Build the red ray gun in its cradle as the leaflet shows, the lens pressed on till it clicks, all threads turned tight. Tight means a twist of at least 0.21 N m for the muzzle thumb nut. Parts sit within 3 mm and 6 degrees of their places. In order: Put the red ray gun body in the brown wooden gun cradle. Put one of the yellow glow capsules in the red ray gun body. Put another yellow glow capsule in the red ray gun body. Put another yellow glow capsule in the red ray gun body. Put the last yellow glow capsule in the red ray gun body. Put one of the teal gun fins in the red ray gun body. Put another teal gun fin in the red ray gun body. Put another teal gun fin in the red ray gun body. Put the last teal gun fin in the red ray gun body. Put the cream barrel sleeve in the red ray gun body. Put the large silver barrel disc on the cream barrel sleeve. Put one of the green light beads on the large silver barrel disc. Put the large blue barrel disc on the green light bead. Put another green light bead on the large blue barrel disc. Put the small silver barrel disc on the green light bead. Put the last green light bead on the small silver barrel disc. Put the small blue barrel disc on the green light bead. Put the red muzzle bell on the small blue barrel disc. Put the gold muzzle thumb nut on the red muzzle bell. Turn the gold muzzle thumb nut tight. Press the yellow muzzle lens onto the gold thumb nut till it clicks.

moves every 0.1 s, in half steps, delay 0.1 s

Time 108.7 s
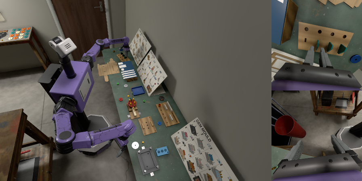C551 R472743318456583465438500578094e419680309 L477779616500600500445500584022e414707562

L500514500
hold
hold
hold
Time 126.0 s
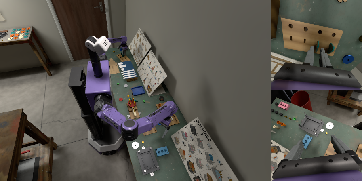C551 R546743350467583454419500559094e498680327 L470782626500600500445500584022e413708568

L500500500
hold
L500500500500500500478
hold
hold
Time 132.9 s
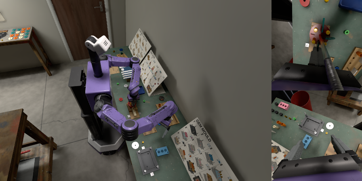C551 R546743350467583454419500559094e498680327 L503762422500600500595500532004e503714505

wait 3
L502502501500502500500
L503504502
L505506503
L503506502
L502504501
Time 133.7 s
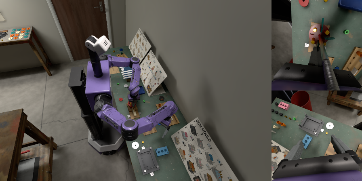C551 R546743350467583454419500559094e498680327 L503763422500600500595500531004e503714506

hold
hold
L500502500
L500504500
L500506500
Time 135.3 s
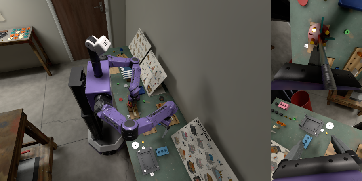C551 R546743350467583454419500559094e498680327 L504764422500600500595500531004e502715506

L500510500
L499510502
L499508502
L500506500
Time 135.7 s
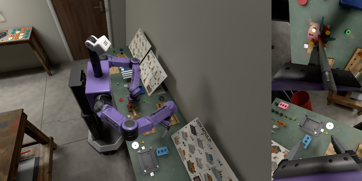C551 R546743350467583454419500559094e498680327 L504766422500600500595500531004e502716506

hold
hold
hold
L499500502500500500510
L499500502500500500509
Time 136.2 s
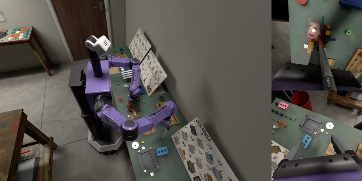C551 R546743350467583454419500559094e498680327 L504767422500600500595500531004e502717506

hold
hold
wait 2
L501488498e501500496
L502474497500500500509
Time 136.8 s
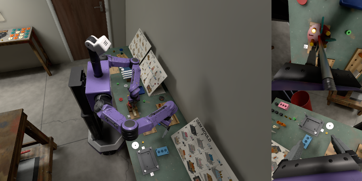C551 R546743350467583454419500559094e498680327 L504767422500600500595500531013e502717506

L508454498500498500500
L522444503500496500500
L557452519500488500500e501472513
L592468535500480500500e498486521
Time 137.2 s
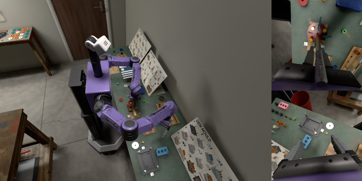C551 R546743350467583454419500559094e498680327 L506759422500600500595500533022e503712505

L616480547500474500500e497494522
L621482550500474500500e498492518
L618482551500474500500e497494515
L606484554500474500500e497492515
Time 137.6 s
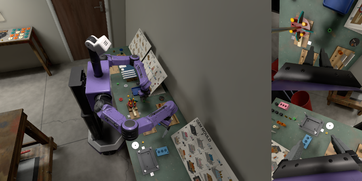C551 R547743350467583454419500559094e498680327 L527754430500600500588500547022e502710509

L576488566501474498500e493492532
L541494583501474498500e486498556
L499500601499474497500e474500589
L472504614498474499500e461500608
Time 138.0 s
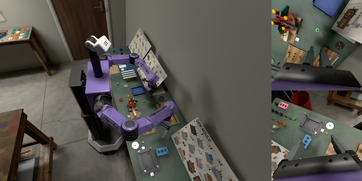C551 R547743349467583454419500559094e498680326 L540753443500600500579500561022e501709515

L454508621500474500500e448496617
L447508621502474501500e437496614
L447508621502474501500e429502604
L448508620502474501500e421500599
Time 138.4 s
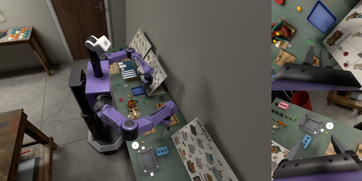C551 R546743350467583454419500559094e498680327 L532754465501600499568500574022e493709536

L447508621501474503500e409500595
L446510623501474503500e404498585
L447508621501474503500e393500580
L447508621502474501500e389498568
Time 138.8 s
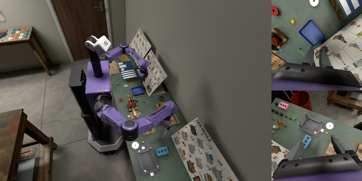C551 R546743350467583454419500559094e498680327 L522755491501600499553500585022e471709558

L447508621502474501500e384496557
L449508622502474501500e377492550
L449510622501474503500e379492536
L447508621501474503500
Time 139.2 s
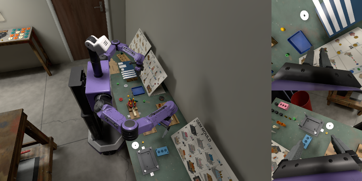C551 R546743350467583454419500559094e498680327 L513757513501600499537500593022e448708568

L447508621502474501500
L447508621502474501500
L450508621502474501500
L450508621502474501500
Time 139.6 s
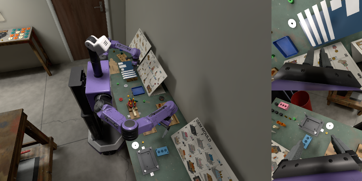C551 R546743350467583454419500559094e498680327 L504758533501600500523500597022e431706570

L450508621500474500500
L449508622500474500500
L449508622500474500500e431488480
L450508621502474501500e445486482
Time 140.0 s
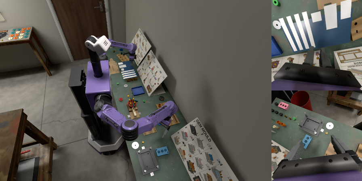C551 R546743350467583454419500559094e498680327 L495760556501600499507501600022e413704568

L448508620502474501500
L450506621502474501500
L450506621502474501500
L450508621502474501500
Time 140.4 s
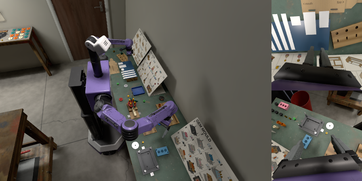C551 R546743350467583454419500559094e498680327 L485761581500600500488501599022e403702564

L450508621502474501500
L450508621500474500500
L450508621501474498500
L450508621503474499500
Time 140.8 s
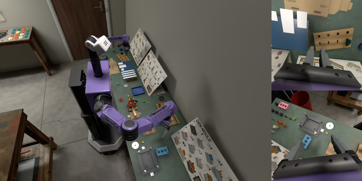C551 R546743350467583454419500559094e498680326 L477762601500600499473501596022e402702564

L450508621502474501500
L452510617502474501500
L458528609502474501500
L467548596503476499500
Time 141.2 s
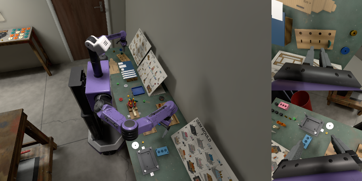C551 R546743350467583454419500559094e498680326 L467764623500600499457501590022e406703565

L478558572503480499500
L488554547503484499500
L497534522
L500516507
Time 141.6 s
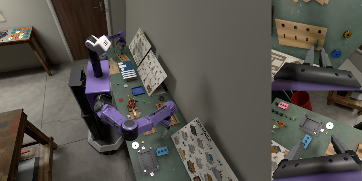C551 R546743350467583454419500559094e498680326 L463774636501600499446501584022e415705568

hold
hold
hold
hold
hold
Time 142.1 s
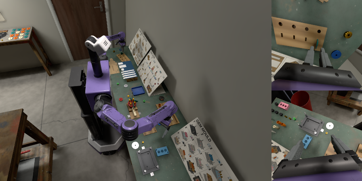C551 R546743350467583454419500559094e498680327 L463775636500600500446500584022e416706568

L501510498
L501522498500498500500
L501530498
L500528500
L500520500
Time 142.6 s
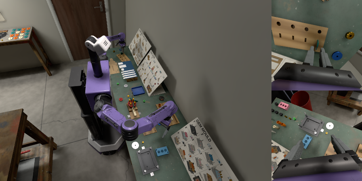C551 R546743350467583454419500559094e498680327 L463779636500600500445500584022e416706568

L500514500
hold
L501502498
hold
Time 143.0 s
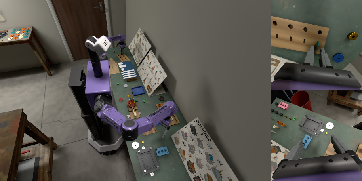C551 R546743350467583454419500559094e498680327 L463782636500600500445500584022e417706569

L500500500500500500478
hold
hold
hold
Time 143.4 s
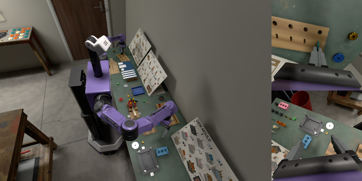C551 R546743350467583454419500559094e498680327 L463782636500600500445500584004e417706569

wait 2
L500492500
L498482499
L498466499
L502454494500502500500
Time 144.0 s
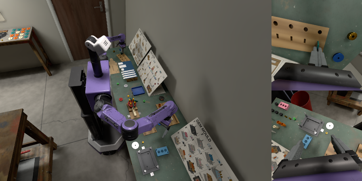C551 R546743350467583454419500559094e498680327 L463781636500600500445500584004e417706569

L510454471499510502500
L519458443499522502500
L529466414500534500500
L536470394500540500500
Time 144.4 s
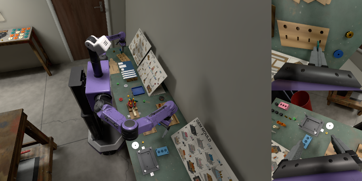C551 R546743350467582454419500559094e498680327 L465773631500600500450500587004e412705567

L539474382498544499500e455482481
L540474380497544501500e464486485
L540474380497544501500
L540474380497544501500
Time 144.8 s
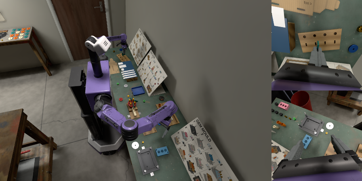C551 R546743350467583454419500559094e498680327 L471767611500600501475499597004e402703564

L538476379497546501500
L540474380497546501500
L540474380497546501500
L540474380499544502500
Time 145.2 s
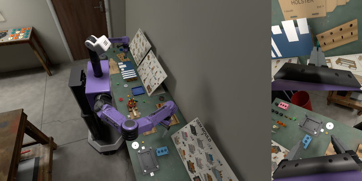C551 R546743350467582454419500559094e498680327 L479762589500600501504499600004e399702562

L540476380499544502500
L540474380497544501500
L541474378497546501500
L540474380498546499500
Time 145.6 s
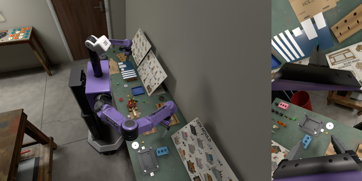C551 R546743350467583454419500559094e498680327 L486757567500600501531499595004e402702564

L540476380498546499500
L540474380497544501500
L540474380499544502500
L539474382500544500500
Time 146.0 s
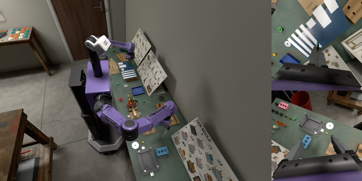C551 R546743350467583454419500559094e498680327 L493753545500600500558500582004e412703568

L539474382500544500500
L539474382498544499500
L539474382498546499500e626508496
L535476381498546499500e627508484
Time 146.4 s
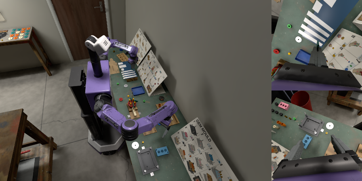C551 R546743350467583454419500559094e498680327 L500748523500600501578500562004e432704570

L527478381499548502500e623506475
L519480383499552502500e620500465
L509484383498556499500e612500455
L500486382498560499500
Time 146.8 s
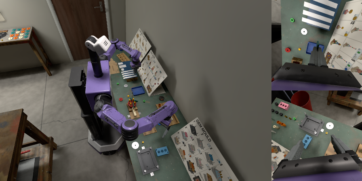C551 R546743350467583454419500559094e498680327 L506743501499600501594500535004e456705565

L489490381498564499500
L479492382497568501500e595498434
L470496381497572501500e594508426
L462498381497574501500e590510416
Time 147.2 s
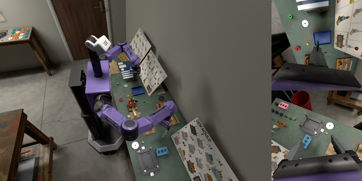C551 R546743350467583454419500559094e498680327 L504741479500600501600500495004e475704555

L458500380498576499500e585512406
L455500380498578499500e580514392
L455500380499578502500e573518385
L455500380499578502500e562518376
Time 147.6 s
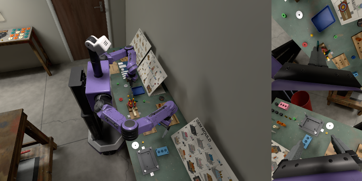C551 R546743350467583454419500559094e498680327 L497741456500600501586500449004e492706537

L459502383497576501500e550524377
L461508389498572499500e537528378
L470528412497560501500
L485546439498546499500
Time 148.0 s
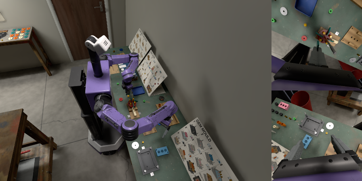C551 R546743350467582454419500559094e498680327 L488741435500600501551501414004e502709514

L502568475497528501500
L513578502e482584505
L516576516e478578519
L513562516e478564519
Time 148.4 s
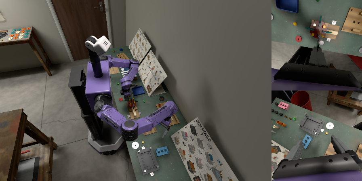C551 R546743349467583454419500559094e498680327 L487752427499600500531500405004e501721506

L509544511
L506528506
L503514502
hold
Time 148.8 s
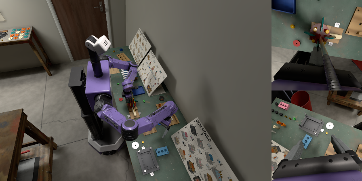C551 R546743350467583454419500559094e498680327 L489762429500600500531500405004e498731509

hold
hold
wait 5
L501502498
L502504497
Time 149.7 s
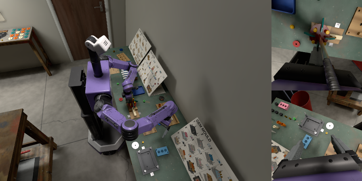C551 R546743350467583454419500559094e498680327 L490762429500600500532500405004e498731509

L502506497
L501506496
hold
hold
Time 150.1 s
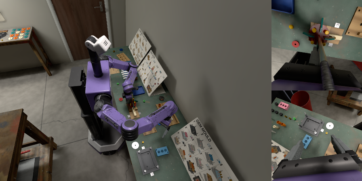C551 R546743350467583454419500559094e498680327 L490763429500600500532500405004e498732509

hold
L499502502
L501504503
L502506501
L500506500
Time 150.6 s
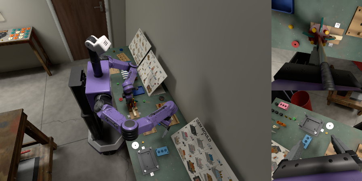C551 R546743350467583454419500559094e498680327 L490764429500600500532500405004e497733509

hold
hold
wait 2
L500502500
L500504500
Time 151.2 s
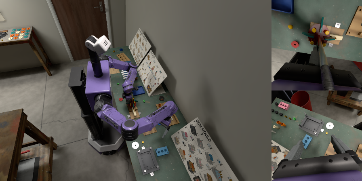C551 R546743350467583454419500559094e498680327 L490764429500600500532500405004e497733509

L500506500
L500508500
L500510500
L500510500
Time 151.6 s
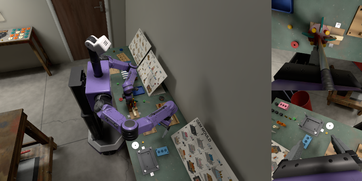C551 R546743350467583454419500559094e498680327 L490765429500600500531500405004e497734509

L500508500
L500506500
hold
hold
L502502501500498500510
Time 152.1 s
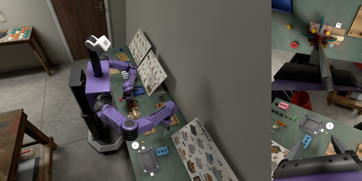C551 R546743350467583454419500559094e498680327 L490767429500600500532500405004e496735509

L502502501500498500509
hold
hold
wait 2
R507504486500494500460 L497488501
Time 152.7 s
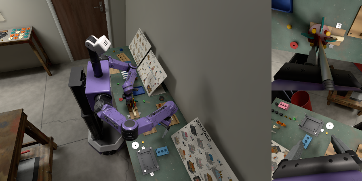C551 R546743350467583454419500559094e498680327 L490767429500600500532500405013e496735509

R515512467500486500460 L496476499e509482497
R528524437500474500460 L493456503e514466497
R539532413500464500481 L489446509500498500500e517452504
R546536396497456501500 L474452543501492498500e510448538
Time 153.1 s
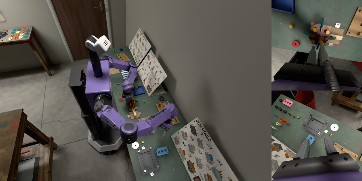C551 R550746342472583451413500550039e497683324 L489762429500600500533500405013e497732509

R548538393497452501500 L460466577501484498500e496458574
R550538394498452499500 L466478605501478498500e478468601
R550536394498452499500 L482482613501476498500e464470611
R551538392498452499500 L509484615504476498500e452476615
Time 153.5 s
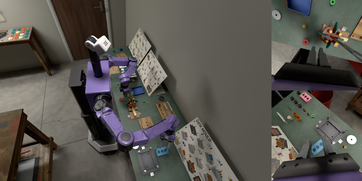C551 R559753322487582445403499523039e493695317 L484755443502600500542499409013e497724520

R552540390497450498500 L532484613504478498500e437482614
R554540392497450498500 L548486612504478498500e426490609
R553538393497450498500 L552488612504478498500e420488598
R552538395499452497500 L553488615504476498500e416488585
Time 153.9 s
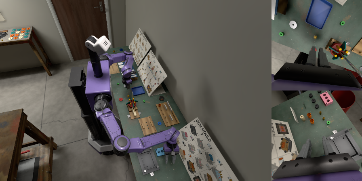C551 R568761302503582442400499493039e487701312 L490752464504600501555499416013e486721541

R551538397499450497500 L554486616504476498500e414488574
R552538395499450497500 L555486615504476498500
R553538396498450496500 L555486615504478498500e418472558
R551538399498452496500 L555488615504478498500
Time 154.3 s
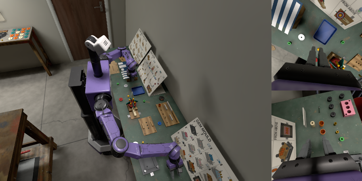C551 R578768283521582446407499463039e484704311 L500750485505600503567499426013e470719557

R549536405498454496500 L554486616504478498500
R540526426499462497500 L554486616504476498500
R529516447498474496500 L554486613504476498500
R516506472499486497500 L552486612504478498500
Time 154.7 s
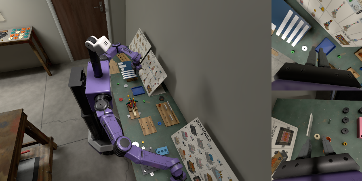C551 R586774266534581453420499440039e488706313 L510747506505600505577499436013e457715565

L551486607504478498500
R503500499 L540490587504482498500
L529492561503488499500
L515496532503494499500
